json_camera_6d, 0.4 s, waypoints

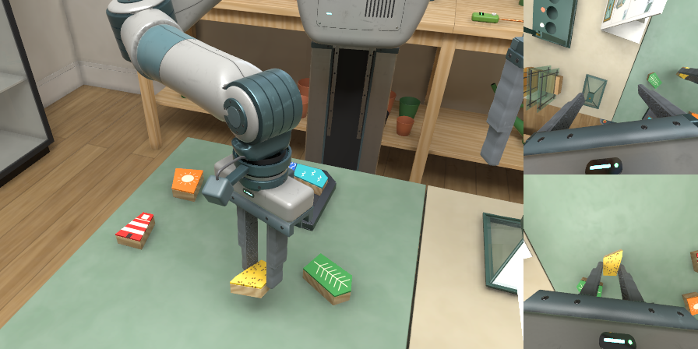R 0 136 641, 0 82 58, -73 -39 56, 37. L 333 -31 516, 1 81 59, -100 6 -7, 128. Camera 564, 0 -81 -59
{"right": {"position": [0.000, 0.136, 0.641], "rotation": [-0.681, 0.424, -0.597, -0.732, -0.395, 0.555], "gripper": 0.037}, "left": {"position": [0.333, -0.031, 0.516], "rotation": [0.097, 0.586, -0.804, -0.995, 0.062, -0.075], "gripper": 0.128}}

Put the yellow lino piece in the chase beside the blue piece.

{"right": {"position": [0.003, 0.100, 0.689], "rotation": [0.087, 0.584, -0.807, -0.996, 0.051, -0.070], "gripper": 0.034}, "left": {"position": [0.333, -0.031, 0.516], "rotation": [0.097, 0.586, -0.805, -0.995, 0.063, -0.074], "gripper": 0.128}}
